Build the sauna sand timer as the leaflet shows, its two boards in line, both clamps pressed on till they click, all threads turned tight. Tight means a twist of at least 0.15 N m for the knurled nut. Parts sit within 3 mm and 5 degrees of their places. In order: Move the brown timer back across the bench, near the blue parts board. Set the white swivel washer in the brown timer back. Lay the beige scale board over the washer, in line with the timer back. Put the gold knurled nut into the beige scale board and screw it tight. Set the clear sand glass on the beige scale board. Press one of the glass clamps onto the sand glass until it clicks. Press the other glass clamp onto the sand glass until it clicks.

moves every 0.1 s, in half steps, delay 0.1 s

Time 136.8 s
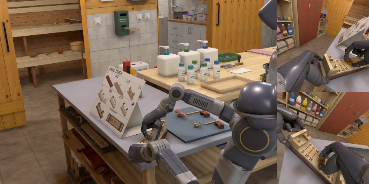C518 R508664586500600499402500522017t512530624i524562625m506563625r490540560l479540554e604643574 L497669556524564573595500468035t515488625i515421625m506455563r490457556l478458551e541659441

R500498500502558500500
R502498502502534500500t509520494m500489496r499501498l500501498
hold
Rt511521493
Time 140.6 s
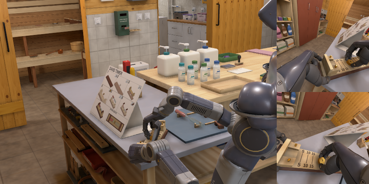C518 R508664586500600499421500562016t510531624i525560625m506564625r490541557l478542551e600645570 L497669556524564573595500468035t516488625i515421625m506455563r490457556l478458551e541659441

Rt500498500i500502500m500502500 Lt500502500i500498500
Rt500497500i500503500m500503500 Lt500503500i500497500
Rt501497500i500504500m500505500 Lt500504500i500496500
Rt503488500i500514500m500511500r500500502l500500502 Lt499512500i500487500m500501505r500502504l501502503
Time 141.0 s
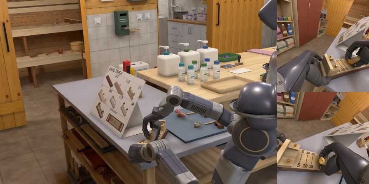C518 R508664587500600499421500562021t509528624i525563625m506566626r491541558l478541552e600645571 L497669556524564573595500468039t516490625i515418626m506455563r490457556l478458551e541659441

Rt504487500i499516500m500512500r500500504l500500503 Lt499521499i500479499m500502507r500501504l500501503
Rt504490500i499512500r500499503l500499503 Lt499515499i500484499m500501508r500502507l501502506
Ri499505500l500500502 Lt500506499i500495499m500500506r500500504l500501503
Rt502499500r499500502l500500502 Lt500499500m500500505r500500504l500500502
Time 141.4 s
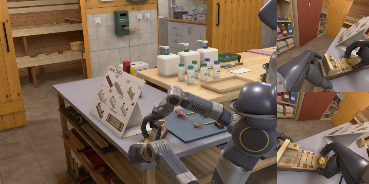C518 R508664587500600499422500562047t513516624i524578625m506578626r491541561l478540555e600645571 L497669556524564573595500468066t515508624i515398625m506457569r490459560l478460554e541659441

Rr500500502 Lr500500502l501501503
R502496498r500501503l501499503 Lr500500502
R502484498502500500500r500500502
R504468500504498504500r500500502l501499502 L500496496r500501501l500500501
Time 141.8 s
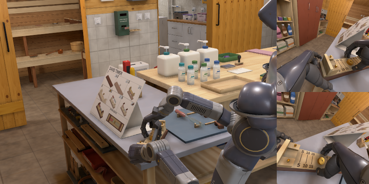C518 R508663587500600499421500562049t515514624i524579625m506579626r490540564l478540557e600645571 L497669556524564573595500468064t515507624i515400625m506457574r490459564l479461558e541659441

R510456507509490510500 L497488484r500501501
R519452519513482515500r500500501 L492480468
R528456533515478519500 L487470455r500500501
R536464542517478521500 L485464447e503502476
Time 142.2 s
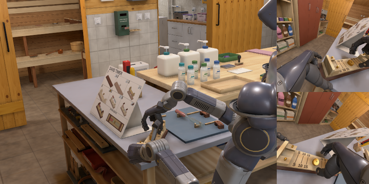C518 R509655589493600505417491556049t515514624i524579625m506579626r490540566l479539559e603645572 L496667553524564573595500468064t515507624i515400625m506457574r490460566l478461559e542659440

R541472546519478521500 L483462443
R541478548521478521500e565518486 L481462443
R541484552521478521500 L481462443
R541488554521476519500 L483464445
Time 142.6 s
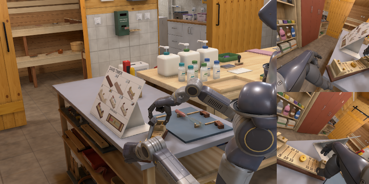C518 R517648600475595517412470538049t515514624i524579625m506579626r490540566l479539559e617649570 L492659541524564573595500469064t515507624i515400625m506457574r490460566l478461559e544660435

R543490554521476517500 L487470455
R545492556523478517500 L490478466
R550494563523476515500 L495488482
R552496569523474511500 L500494494
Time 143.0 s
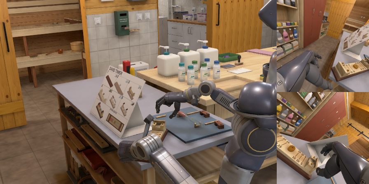C518 R526646613458587526413454516049t515514624i524579625m506579626r490540566l479539559e629652565 L489652531524564573595500469064t515507624i515400625m506457574r490460566l478461559e545660432

R556496579520472501500
R559498583518472493500
R559500585515470489500
R557506583513470487500
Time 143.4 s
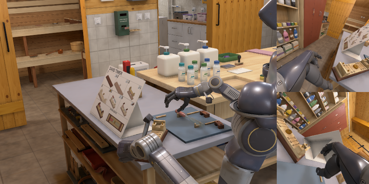C518 R538645630451582529413451492049t515514624i524579625m506579626r490540566l479539559e635646571 L489652531524564573595500468064t515507624i515400625m506457574r490460566l478461559e544660432

R552512577511470487500e495438560
R546520568507474488500e489438555
R535526550505478490500
R524530533506484492500
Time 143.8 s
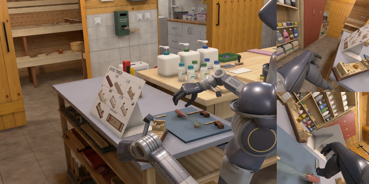C518 R549648648453584525413461469049t515514624i524579625m506579626r490540566l479539559e635633584 L489652531524564573595500468064t515507624i515400625m506457574r490460566l478461559e544660432

R515530517504488494500
R508528506502492496500
R502522500502496498500
R502516498
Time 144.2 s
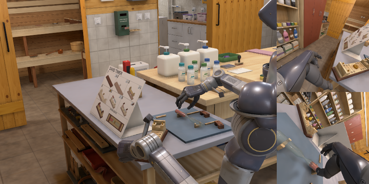C518 R553655653454586522416465459049t515514624i524579625m506579626r490540566l479539559e631628588 L489652531524564573595500468064t515507624i515400625m506457574r490460566l478461559e545660432

R500508498
hold
hold
hold
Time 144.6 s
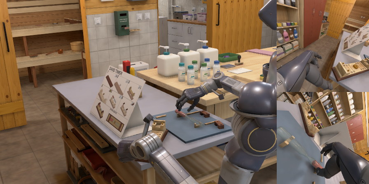C518 R553658653454586523416466458049t515514624i524579625m506579626r490540566l479539559e630629588 L489652531524564573595500468064t515507624i515400625m506457574r490460566l478461559e545660432

R502508496t500505500i500495500m500494499
R504518496
R502524496t500505500i500495500m500495500
R502522496t500504500i500495500m500496500
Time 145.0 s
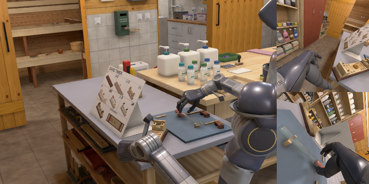C518 R553661653454586523416466458041t515518624i524575625m506574625r490540566l479539559e630629587 L489652531524564573595500468064t515507624i515400625m506457574r490460566l478461559e544660432

R502522496t500503500i500495500m500496500
R502520498t500503500i500495500m500495500
R500512498t500503500i500495500m500495500
Rt500504500i500495500m500496500
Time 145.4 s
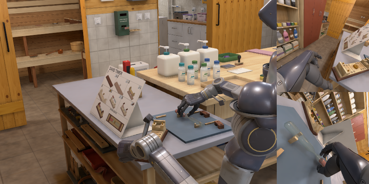C518 R553666653454586523416466458032t515522624i524569625m506569625r490540566l479539559e629631587 L489652531524564573595500468064t515507624i515400625m506457574r490460566l478461559e544660432

Rt500504500i500495500m500495500
Rt500504500i500495500m500495500
Rt500504500i500495500m500495500
Rt500504500i500495500m500495500
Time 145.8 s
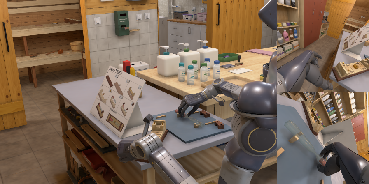C518 R553666653454586523416466458022t515526624i524563625m506564625r490540566l479539559e629631586 L489652531524564573595500468064t515507624i515400625m506457574r490460566l478461559e544660432

Rt500504500i500495500m500501500
Rt500502500i499500500m500501500
Rt500504499i499497499m500497499
R502498498t501509498i499495498m500494498r500500497l500500498
Rt501512496i499492497m499492497
Rr500500497l501500497
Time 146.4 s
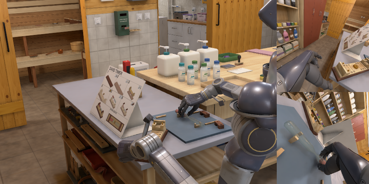C518 R553666653454586523416466458017t515529624i524561626m507562625r490540565l479539559e629631586 L489652531524564573595500468064t515507624i515400625m506457574r490460566l478461559e544660432

Rt501512497i498492498r500500497l501501497
Rm500493498
Rr500500497l500500498
R502494498r500500497l500500498
R502484498
R502468498r500501497l500501498
